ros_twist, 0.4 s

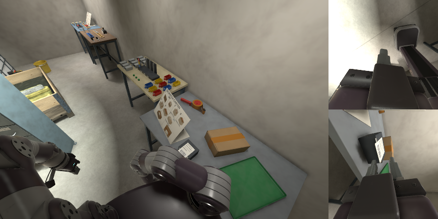R 318 -186 104, 39 -90 -18, 7 -16 98, 38. L 327 363 292, 1 0 -100, -35 -94 0, 0. Base. Camera 19 -19 962, 66 -18 -73, -26 -97 0

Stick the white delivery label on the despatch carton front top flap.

right_twist: {linear: {x: 0.039, y: -0.054, z: -0.048}, angular: {x: 0.00, y: 0.00, z: -0.02}}
right_gripper: {position: 0.038}
left_twist: {linear: {x: 0.000, y: 0.000, z: 0.000}, angular: {x: 0.00, y: 0.00, z: 0.00}}
left_gripper: {position: 0.000}
cmd_vel: {linear: {x: 0.000, y: 0.000}, angular: {z: 0.000}}
